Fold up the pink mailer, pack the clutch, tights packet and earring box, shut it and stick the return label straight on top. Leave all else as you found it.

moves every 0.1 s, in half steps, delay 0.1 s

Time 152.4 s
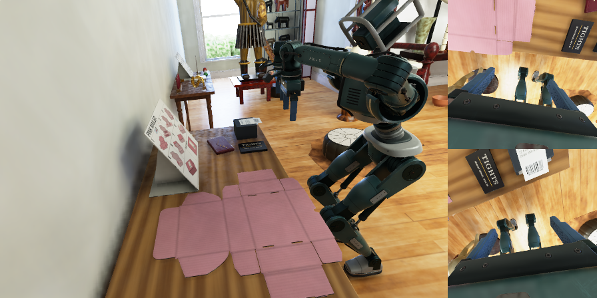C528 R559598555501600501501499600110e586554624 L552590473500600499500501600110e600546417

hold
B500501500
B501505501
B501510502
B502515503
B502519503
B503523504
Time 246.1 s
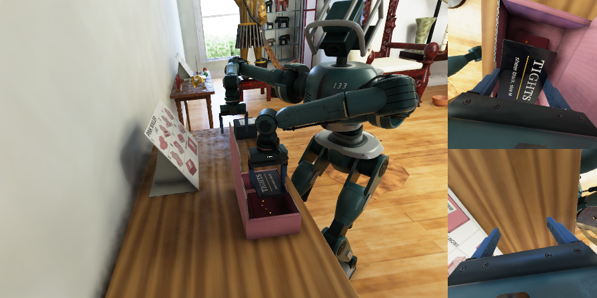C528 R498622519499599486600501500097e514573604 L525627418500600500401500489088e595554399

R439504606493506501500 L500500500499498499500
R439504606493506501500 L500500500
R439502606492508500500 L500500500500500500500
R439502606492508500500
R439502606492508500500
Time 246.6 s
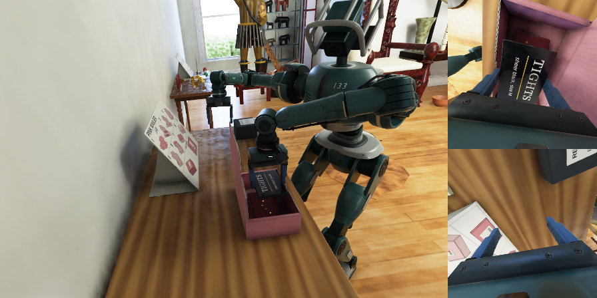C528 R481622547498597477600501493097e531591616 L525627418500600500401500488088e595554399

R437502608492508500500e527524510
R437502605493506501500e511516503
R430506589493506501500e494498497
R420508566494506500500e473476490
R403512532
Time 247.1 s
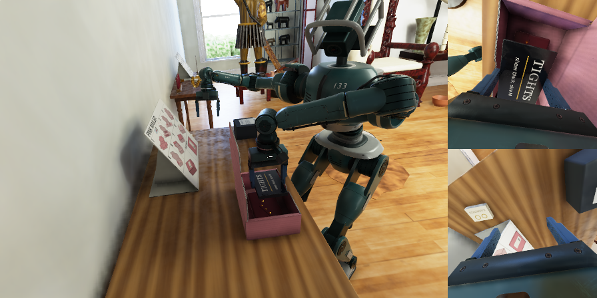C528 R460623574496594467599500487097e531592616 L525627418500600500401500488088e595554399

R391514502500502500500
R384514489
R390514487
R429510490
R472506497
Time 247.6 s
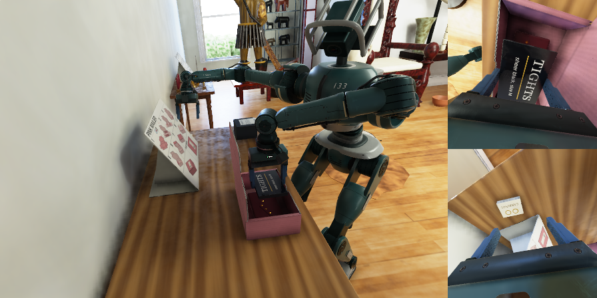C528 R435626572497594467599499486097e511573600 L525627418500600500401500488088e595554399

hold
hold
hold
R492538497501502501497 L490540498500500500507
R486576494501504501500 L480576497
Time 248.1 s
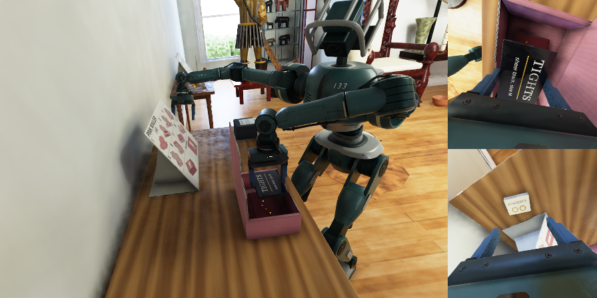C528 R433627572496594467599500486097e510574599 L525628418500600500401500488088e594555399

R486594494500504500497 L484580498
R492588497500502500497 L492560500
R497566500 L499540501
R499544501500500500497 L500526500
R500526500 L500514500
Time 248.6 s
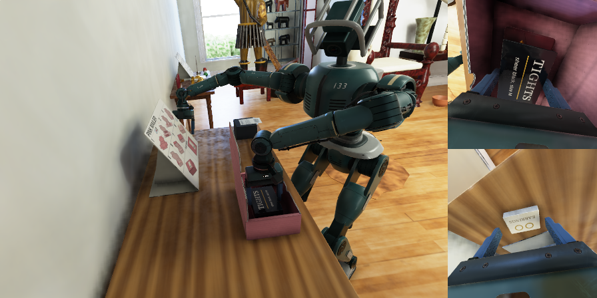C528 R431650571496595468599499484088e506578595 L522646418500600500401500488088e589564399

R500514500500500503497 L500506500500500500510
R500506500
R500502500500500500497
R500500500
R500500500500500500497
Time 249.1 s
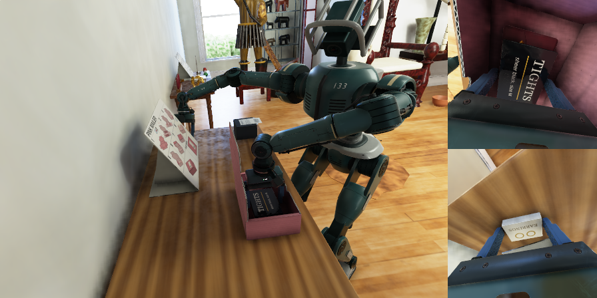C528 R431652571495594468599500484082e506579595 L522646418500600500401500488098e589564399

hold
R500500500500500500497
hold
R500500500500500500497
hold
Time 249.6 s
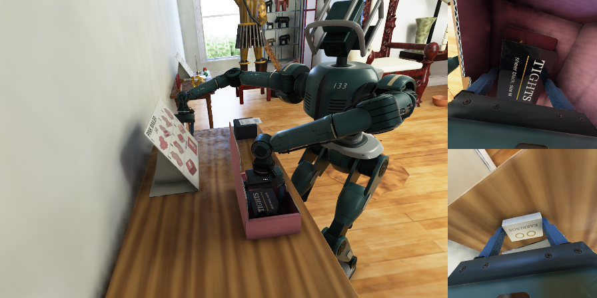C528 R431652571495594468599500484073e506579595 L522646418500600500401500488098e589564399

R500500500500500500497
hold
R500500500500500500497
hold
R500498500500500500497 L500496500
R500486500 L500478500
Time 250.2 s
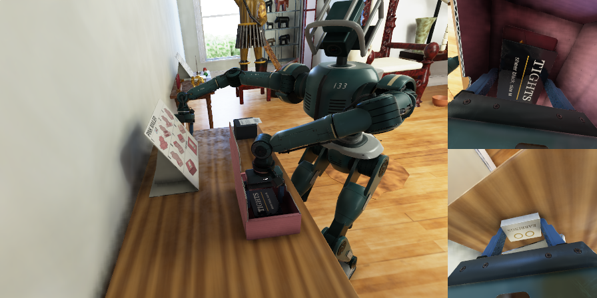C528 R431651571495595468599500484069e506579595 L522645418500600500401500488098e589564399

R500468500500500500497 L504456499
R501434499 L517428497
R503404500 L536414491e543446487
R501390501 L564432477
R500398500 L588462465
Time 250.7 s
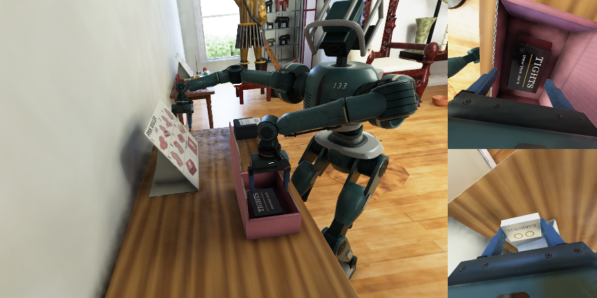C528 R431629571494594468599501484069e509574598 L533628414500600500401500488098e600554395

R501438499 L604482455
L614488451
R500500500 L617492451e621498467
L617494451e624506475
R500500500 L617494451
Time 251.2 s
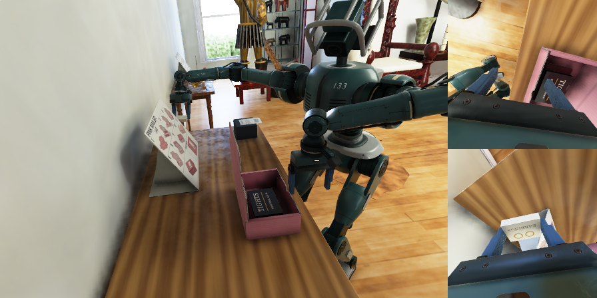C528 R431624571494595468599500484069e509573598 L564624402499600500401499488098e632552385

L608494454e620544487
L567498472e574540493
hold
L501502499
hold
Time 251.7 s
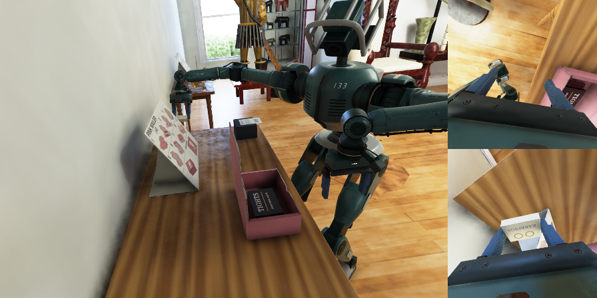C528 R431624571495595468599500484069e509573598 L575624397500600500401500488098e649559384

hold
L500500500 B500502498
B500506494
B500510491
B499514487
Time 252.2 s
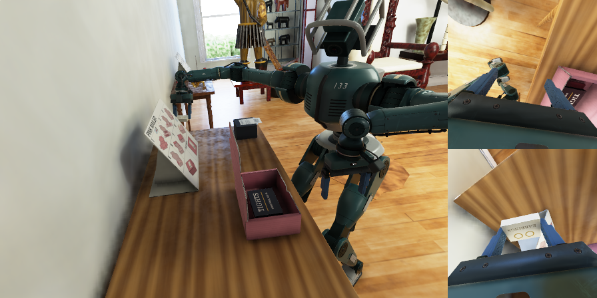C528 R434624572494595468598500482069e512573598 L575624396500600500401500490098e648559381

B499517484
B500520480
B500524477
B500527474
B500530472
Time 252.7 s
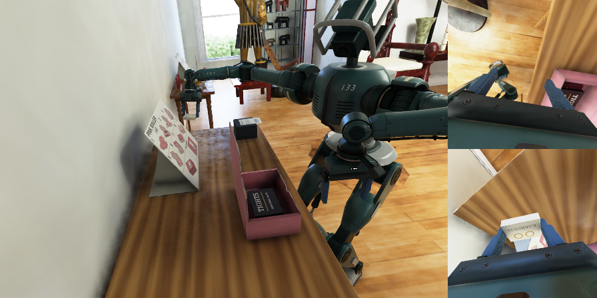C528 R446624577491595469597500475069e527573596 L573624389500600500400500498098e645559369

B500532470
B499534468
B499535466
B500536465
B500537465
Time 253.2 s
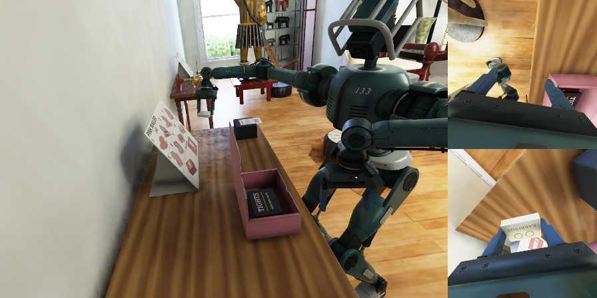C528 R469624582487595470592500461069e549573591 L569624379500600500401500512098e637559351

B500538465
B500538464
B500537464
B500536466
B500534468
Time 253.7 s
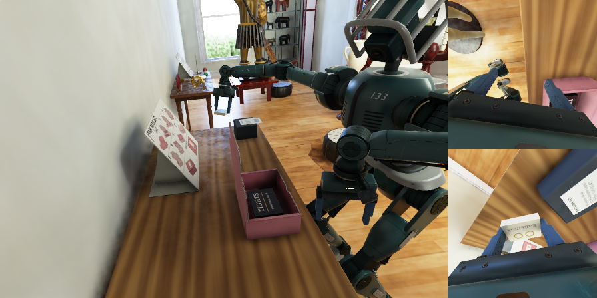C528 R490624584483595472587500450069e572573582 L563624370500600500403500524098e627559332

B500532469
B500530470
B499528473
B499526476
B500522479
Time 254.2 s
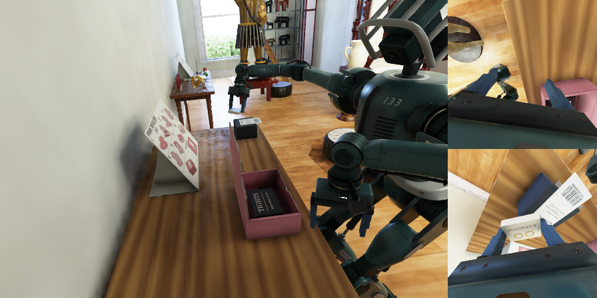C528 R508624584480595474581500441069e590573573 L558624363500600500406500534098e617559319

B500519482
B500515486
B500511489
B500507493
B499504497
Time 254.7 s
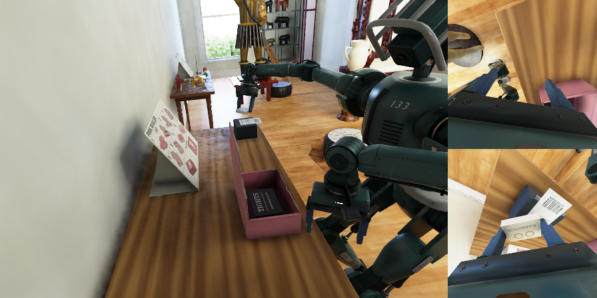C528 R516624583479595475578500437069e598573568 L555624360500600500408500539098e612559313

hold
hold
hold
hold
hold
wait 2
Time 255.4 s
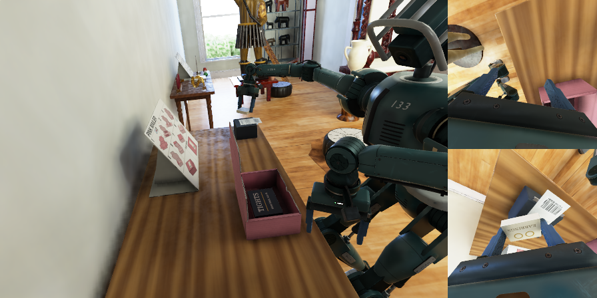C528 R517624583479595475578500437069e598573568 L555624360500600500408500539098e612559312

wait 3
R502500449500492500500 L466468517502486499497
R505502397500486500500 L432436534505472497500
R504502380500484500500 L419424541506466495497
R506502379500484500500 L419426541507466496500
R507500377500484500500 L420426539507466498497e443462560
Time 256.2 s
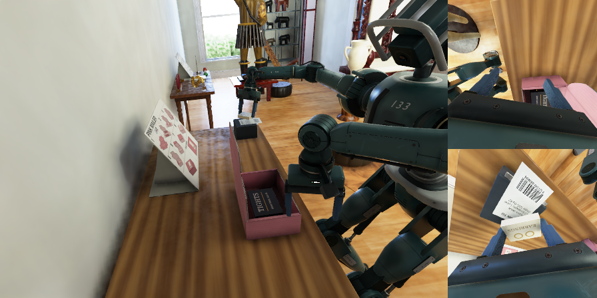C528 R518624555482595473585501448069e603575570 L536606369503600506401502513090e599551322

R507500377498482499500 L420426539507466498500e446462565
R504502378498482499500 L419426541507468498497
R504502378500484500500 L425432536507470498500
R506502379500484500500e468480487 L454458522504480499497
R506500379498482499500e461474482
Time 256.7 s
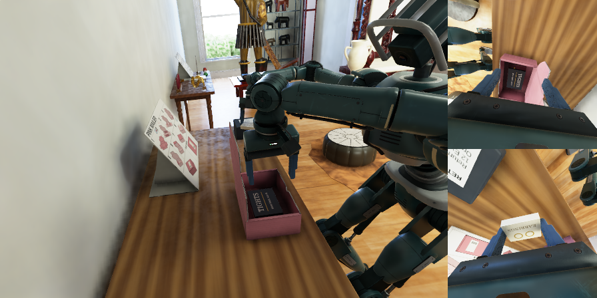C528 R520625525487595471592501460069e598572568 L519591377503599511401504489084e585544339

R507500377498482499500e451472475 L499500498499500502497
R506502379500482500500
R506502381500484500500 L500502500499500502497
R506500381498484499500
R506500381498484499500e436472448 L500500500500500500497
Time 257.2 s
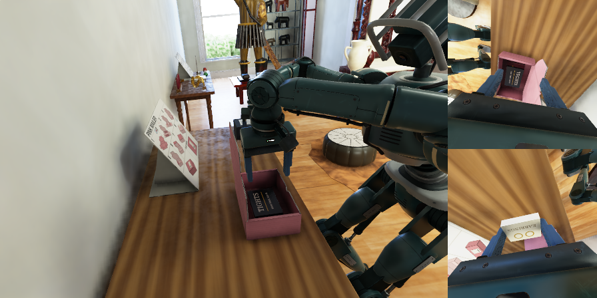C528 R522626488493595468597500478069e583565558 L519591377502599511401503488075e586544339

R506502381500484500500e434470439
R504500380500484500500e434476433 L500500500500500500497
R504500380498482499500e436482427
R506502381500482500500e439486422 L500500500500500500497
R506502381499484502500e444490415
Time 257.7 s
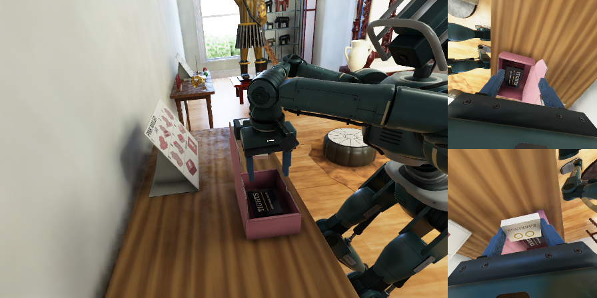C528 R523626458498595468600500492069e565559538 L519591377502599511401503488069e585544339

R506502381498484501500e451490411 L500500500500500500497
R506500381498484499500e455498406
R504502385500484500500e460506403 L500500500500500500497
R503508388500484500500e468510403 L500500500
R492532412499488502500e475520416 L500500500500500500497
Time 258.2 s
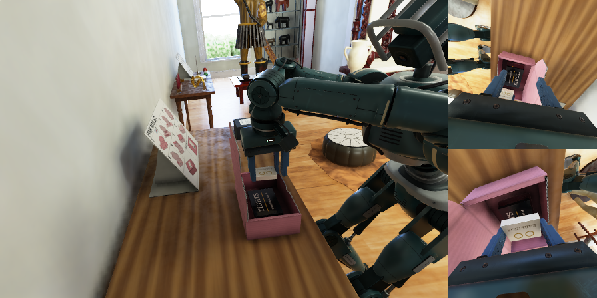C528 R525627426503595468600499508069e553559512 L519591377502599511401503488063e585544339

R482554441499492502500
R486562471 L500500500500500500497
R492556493 L500500500
R495540503 L500500500500500500497
R497526503
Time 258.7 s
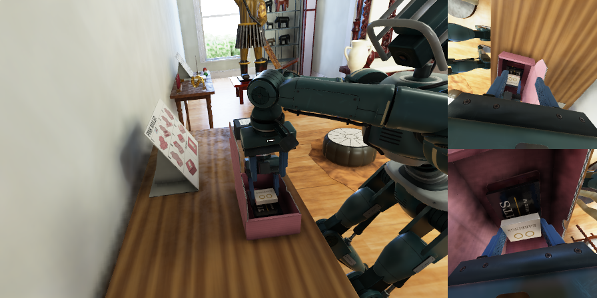C528 R523641417504595468599500512069e549567502 L519591377502599511401503488054e585544339

R499516502 L500500500500500500497
R500508500500500500510
L500500500500500500497
hold
hold
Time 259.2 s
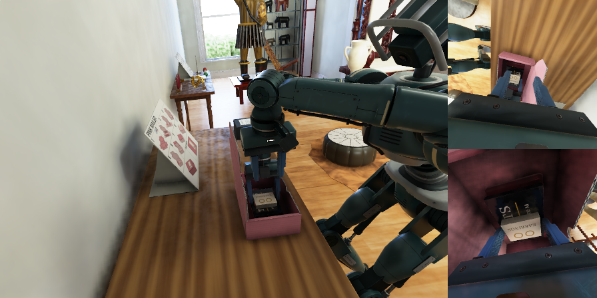C528 R523644417504595468599500512079e549568502 L519591377502599511401503488048e585544339

R499496502
R499478502
R501454502
R511424512
R517400528504500499500
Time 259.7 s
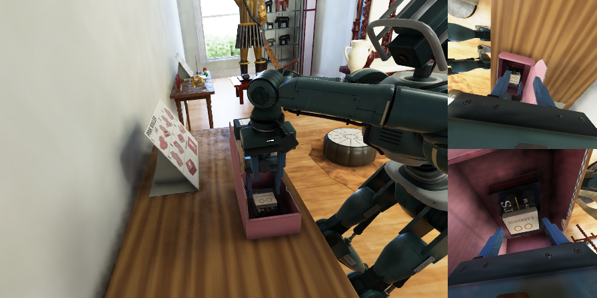C528 R524634419504595468599500511079e551563504 L519591377502599511401503488048e585544339

R518398553511500499500
R516406575513500500497e530440548
R512412587515498498500e533444551
R507416590517498499497
R486422585515500498500
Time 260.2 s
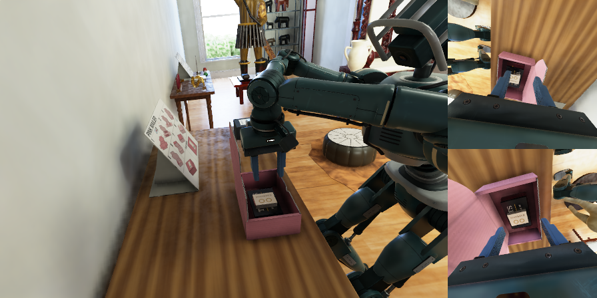C528 R527607438503598479599499512073e559548518 L519591377502599511401503488048e585544339

R458430579515500498497
R433436574513500498500
R425444566511500499497 L500500500
R451468540
R482490513504498499497
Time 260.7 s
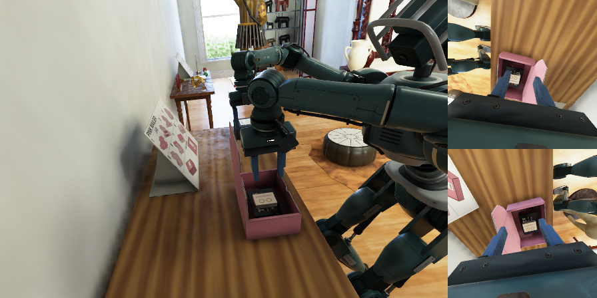C528 R512592456504599489599497511067e560545518 L519591377502599511401503488048e585544339

hold
R500502500502500501497
hold
R500500500500500500497
hold
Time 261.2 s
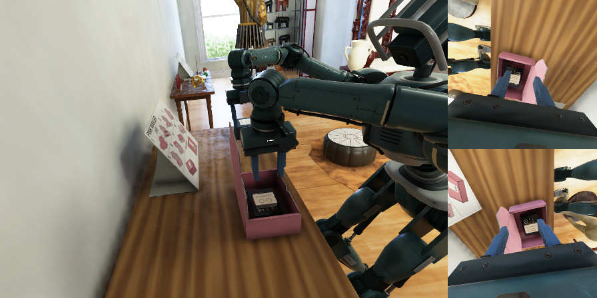C528 R511592456505599490599496512058e560545517 L519591377502599511401503488048e585544339

R500500500500500500497
hold
R500500500500500500497
hold
R498500499500500500494 L498500499
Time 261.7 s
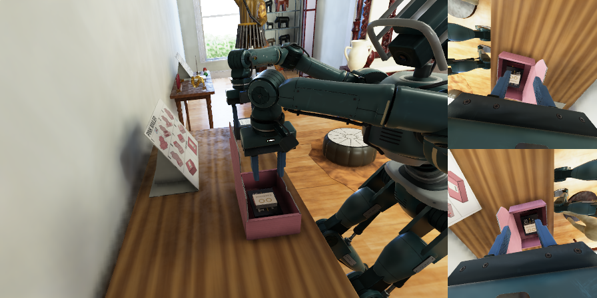C528 R511592456505599490599496512052e560545517 L519591377502599511401503488048e585544339

R470502495 L470500497
R431502488 L430502496
R413508485 L413508498
R445520490 L444520500
R483532495499500502494 L482532503500500500492
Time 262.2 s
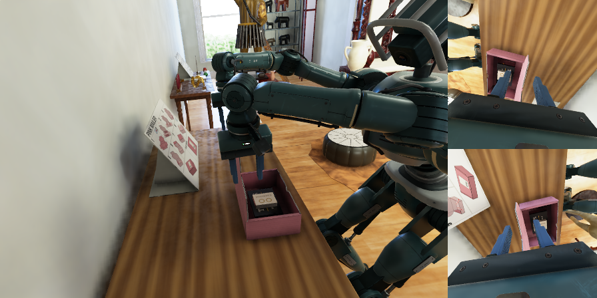C528 R497594454505599490599496512046e555550504 L505593376503599511401504489048e575549351

R501542496 L501542502
R502552494500500500478e497512510 L501552504499500502471
R501548496 L501548504
R501534496 L501536504
R501520498 L501520502
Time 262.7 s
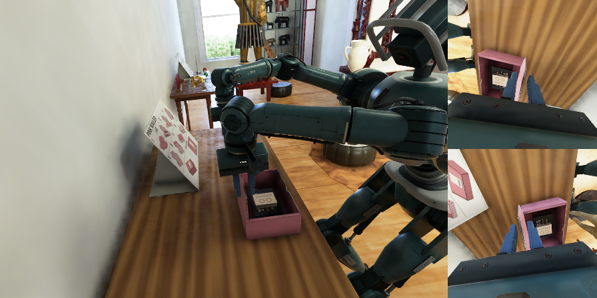C528 R498606452505599490599496512018e554553506 L505605378502599511401503489018e575553348

R501510498500502500482 L500508500500500500482
hold
L500500500
hold
hold
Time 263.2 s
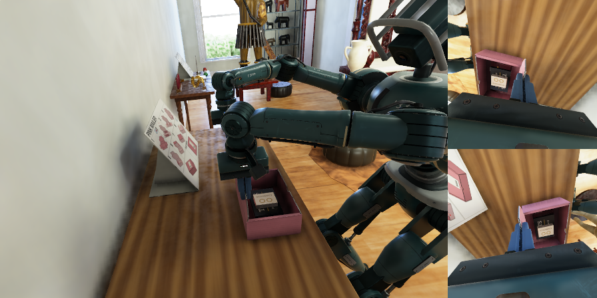C528 R498607452505599490599496511002e553554506 L505606378502599511401503489002e575553348

hold
R512498501501526502500 L512500501500472500500e514484487
R523498500501554504500 L522500504499444502500
R528500498500564506500 L527500508498434506500
R529500494500566508500 L528502510500432506500
R532502491497568510500 L530502513502432509500
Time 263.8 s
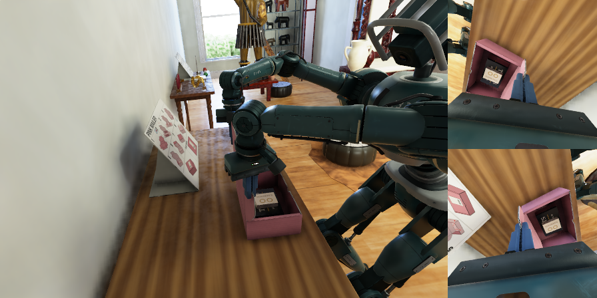C528 R503607452495599490594501467002e557548514 L510606379492599509416498446002e582547341

R532504489495570511500 L529504515501432511500
R533506487494570513500e526460512 L528506519502430513500e532464491
R532508484491568516500e527456502 L529508521506430516500
R534512483488566519500 L529512521506434521500e526478489
R534514483485564523500 L529516521507436525500e520496483
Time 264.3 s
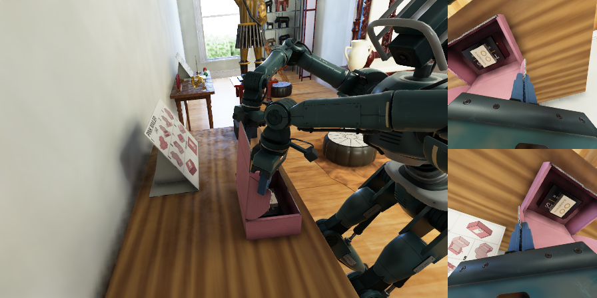C528 R511608449476597492559508420002e564538517 L518607384475597503461492408002e591539337

R532518482483560524500 L529518521511440528500e514498487
R532522482480556527500e512480487 L529522521512444531500e509502492
R535532487478546531500e498502493 L530530517513452535500e500508492
R538542492479534538500e480524496 L532540513511464541500e493514494
R538550499485520537500e466540494 L533548508505480539500e480536490
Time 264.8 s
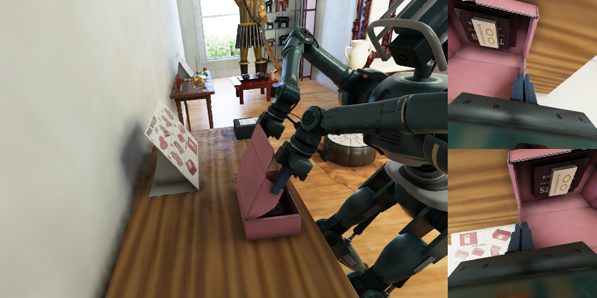C528 R520614446444583494511501401002e566534514 L526613390445583494512501401002e593540334

R532556503490506535500 L530554505500492537500e470554489
R526562503494500529500 L525558501497498532500e463562498
R520562504495500524500 L518556501497500526500e461576497
R510544501497500510500 L510538501499500510500e478554496
R500520500500500492500 L500514500500498494500
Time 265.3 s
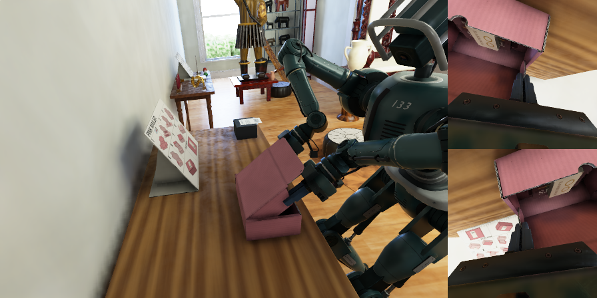C528 R528625446418556490508494400002e558544505 L533625391418557492515506401002e585557331

R489492501505498474500 L488486497499500475500
R483472501506498464520 L483468495500500465520
R485478500503498474500 L486474498500500477500
R492490498 L494488498
hold
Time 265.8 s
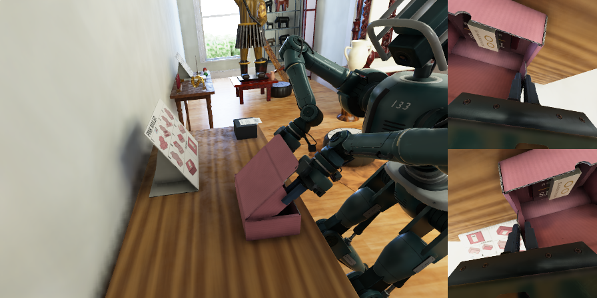C528 R526622446430571492508496400021e562538512 L531621391429570492515504401016e590550330

hold
hold
R504500501 L504502501
R534504504e504492493 L534504504e502494501
R557506512499500496500 L562504503503500497500e514494489
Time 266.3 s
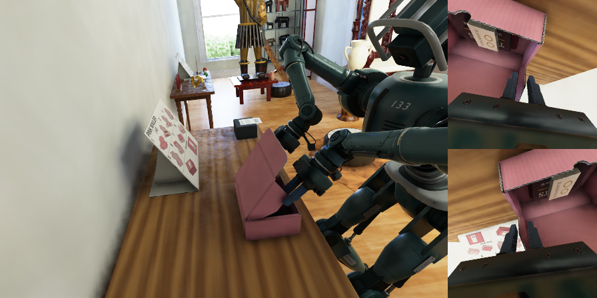C528 R529622446430571492508496400022e563538511 L534621391429570492515504401022e590550330

R532504549497498474500 L551500482524498482500e560512443
R490504578493494452478e545522640 L526496460549496468500e608536407
R457504569490492443500e532558634 L514488458561496464500
R441506545489492438500e507564577 L510482467561496464522
R434510520489492438500e480554517 L502476480561496464500
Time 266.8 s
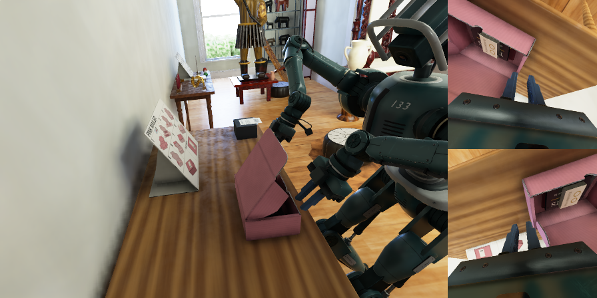C528 R527623460459590485509488401008e569546536 L543619384447583519522535409022e614559311

R435510502488492440500 L498470493561496464500
R442512485489492445500 L496468499558496467500
R449512475490492449500 L496468501553498468500
R462520460491492452500 L498466501555498468500
R474536445491494452500 L496462501558496465500
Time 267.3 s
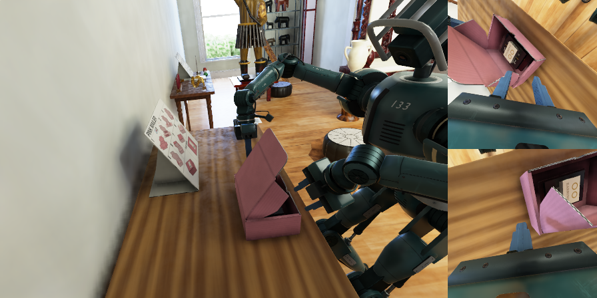C528 R511626457513596476505475403000e555561521 L542611382471574561542567439044e621567307

R487534452494496465500 L491458502561496464500
R494516477 L488456507563496464500
L486454513563496464500
L478454517561498464500
L474456519561498464500
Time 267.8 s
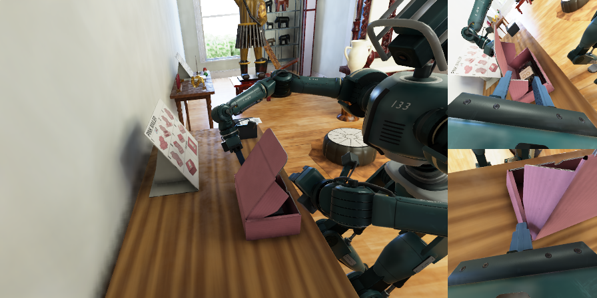C528 R509631449533591473502471404000e550568510 L538598384488530595570570487044e615574308

L474456519561496464500e463520512
L480468513545496474500
L490486505520498489500
hold
hold
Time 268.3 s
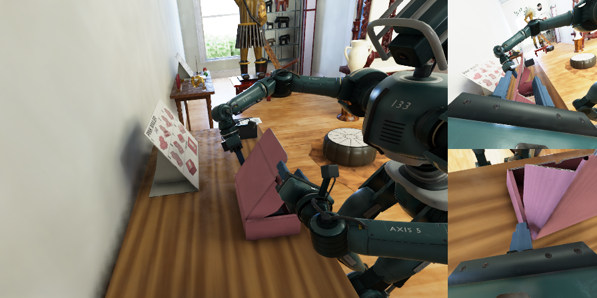C528 R509631449532591473502471404000e550568510 L533591386488500599582556509044e610577310

L500500500500500500500
hold
R501502498 L500500506500500500488
R502510494500502500500 L494500529501500498500
R502520492 L488498549501502496475
R501522496 L492498543
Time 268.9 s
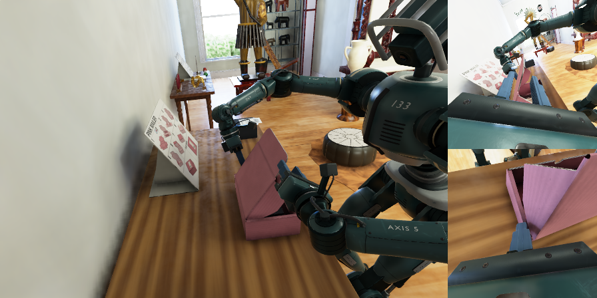C528 R510633449532591473501471404000e550569510 L532591391489500599583555510027e607577311

R501518498 L496500528
R500516500 L498500514
R500514500501500498500 L498500506500500500486
hold
L498500499
